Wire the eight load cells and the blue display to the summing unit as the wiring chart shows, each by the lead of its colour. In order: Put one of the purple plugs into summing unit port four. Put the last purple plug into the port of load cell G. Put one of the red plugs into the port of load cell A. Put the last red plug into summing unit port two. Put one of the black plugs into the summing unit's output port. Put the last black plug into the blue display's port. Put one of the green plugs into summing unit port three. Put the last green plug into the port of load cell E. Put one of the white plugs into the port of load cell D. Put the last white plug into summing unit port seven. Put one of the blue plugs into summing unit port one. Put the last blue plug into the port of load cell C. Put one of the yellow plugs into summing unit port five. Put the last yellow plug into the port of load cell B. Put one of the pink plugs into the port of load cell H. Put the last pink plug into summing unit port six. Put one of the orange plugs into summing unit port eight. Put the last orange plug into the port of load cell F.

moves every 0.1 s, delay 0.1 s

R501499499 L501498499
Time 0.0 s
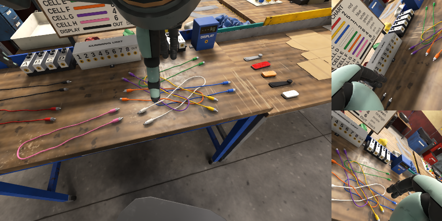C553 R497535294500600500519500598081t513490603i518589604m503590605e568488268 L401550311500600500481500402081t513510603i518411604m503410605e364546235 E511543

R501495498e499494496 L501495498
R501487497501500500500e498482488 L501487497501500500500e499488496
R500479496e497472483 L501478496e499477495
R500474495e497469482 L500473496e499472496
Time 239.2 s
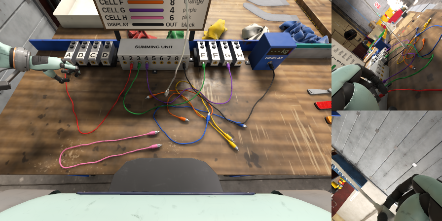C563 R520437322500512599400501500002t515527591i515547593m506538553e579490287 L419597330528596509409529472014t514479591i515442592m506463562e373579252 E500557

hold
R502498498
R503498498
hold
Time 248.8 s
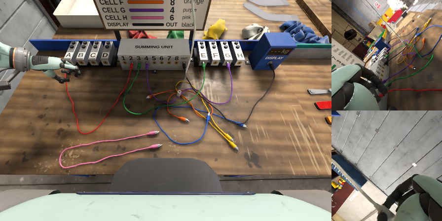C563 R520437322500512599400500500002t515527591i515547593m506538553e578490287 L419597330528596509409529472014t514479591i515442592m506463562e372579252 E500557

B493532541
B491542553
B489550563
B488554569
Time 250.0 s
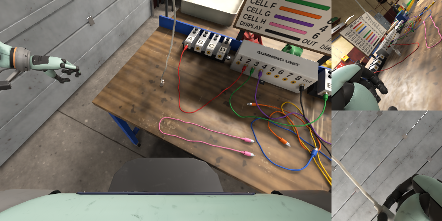C563 R521436322500512599400501500002t515527591i515547593m506538553e582490287 L420598330529595509409530472014t514479591i515442592m506463562e375579253 E500557

hold
hold
hold
hold
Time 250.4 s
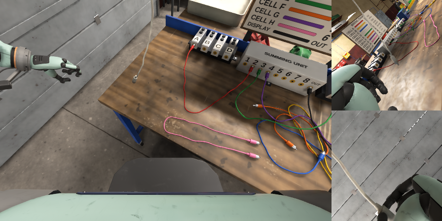C563 R522437322500512599400500500002t515527591i515547593m506538553e579491287 L420597330528596509409529472014t514479591i515442592m506463562e372579253 E500557

hold
hold
hold
hold
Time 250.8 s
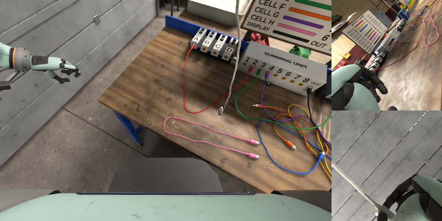C563 R520436322500512599400501500002t515527591i515547593m506538553e579490287 L419597330528595509409530472014t514479591i515442592m506463562e374579252 E500557

R504499499
hold
hold
hold
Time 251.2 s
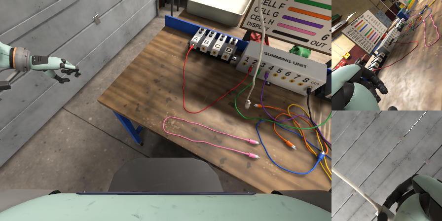C563 R520437322500512599400500500002t515527591i515547593m506538553e578490287 L419597330528596509409529472014t514479591i515442592m506463562e373579252 E500557

R507498496500501500500
R515499493
R523499491500502500500
R527499490500503500500
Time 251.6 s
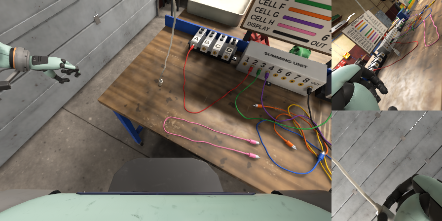C563 R523437321501512599400501501002t515527591i515547593m506538553e581490287 L419597330528596509409530472014t514479591i515442592m506463562e373579252 E500557

R528498489500503500500
R528498489500502500500
R529499489500503500500
R533499488500503500500
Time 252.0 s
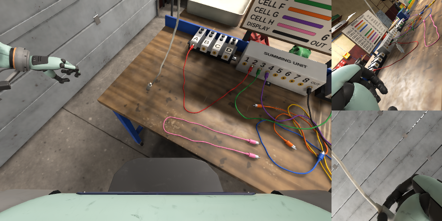C563 R534436317504512599400501504002t515527591i515547593m506538553e588491283 L419597330528596509409529472014t514479591i515442592m506463562e373579252 E500557

R539498486500504500500
R543498484499504500500
R543499483499504500500
R540499485500504500500
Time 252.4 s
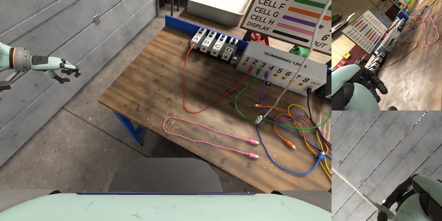C563 R550436312510512599400500510002t515527591i515547593m506538553e598493277 L419597330528596509409530472014t514479591i515442592m506463562e373579252 E500557

R534499487500504500500
R528500490500503500500
R524508498500503500500
R520518507499503500500
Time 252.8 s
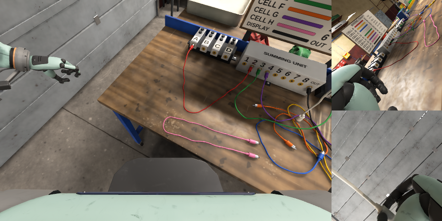C563 R565437306514512598401500514002t515527591i515547593m506538553e605495271 L419597330528596509409529472014t514479591i515442592m506463562e373579253 E500557

R514524515499502500500e515523505
R507527521498502501500e511524509
R494527529496503501500
R482527536494503501500
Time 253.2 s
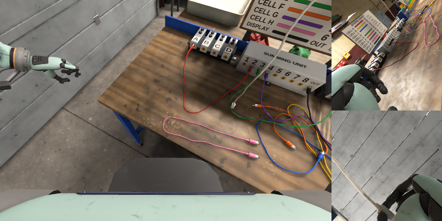C563 R572447313518513598402500518002t515527591i515547593m506538553e612505273 L419597330528596509409529472014t514479591i515442592m506463562e373579253 E500557

R474530538493503501500
R472535537493502501500
R476541533492502502500
R481546528491503502500
